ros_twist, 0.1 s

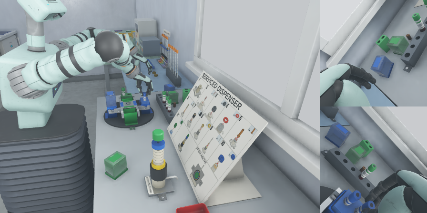R 497 -18 114, 1 2 -100, 100 4 1, 8, tips 12 27 104, 17 48 105, 3 47 104. L 519 245 134, -1 0 -100, -98 21 0, 66, tips 13 0 105, 18 -79 105, 3 -79 106. Base. Camera 384 -1005 544, 17 88 -45, 98 -19 -1

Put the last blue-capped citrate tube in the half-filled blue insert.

right_twist: {linear: {x: 0.000, y: 0.003, z: -0.022}, angular: {x: 0.00, y: 0.00, z: 0.00}}
right_gripper: {position: 0.000}
right_thumb: {thumb_x: 0.000, thumb_y: 0.000, thumb_z: 0.000}
right_index: {index_x: 0.000, index_y: 0.000, index_z: 0.000}
right_middle: {middle_x: 0.000, middle_y: 0.000, middle_z: 0.000}
left_twist: {linear: {x: 0.000, y: 0.000, z: 0.000}, angular: {x: 0.00, y: 0.00, z: 0.00}}
left_gripper: {position: 0.067}
left_thumb: {thumb_x: 0.000, thumb_y: 0.000, thumb_z: 0.000}
left_index: {index_x: 0.000, index_y: 0.000, index_z: 0.000}
left_middle: {middle_x: 0.000, middle_y: 0.000, middle_z: 0.000}
cmd_vel: {linear: {x: 0.000, y: 0.000}, angular: {z: 0.00}}
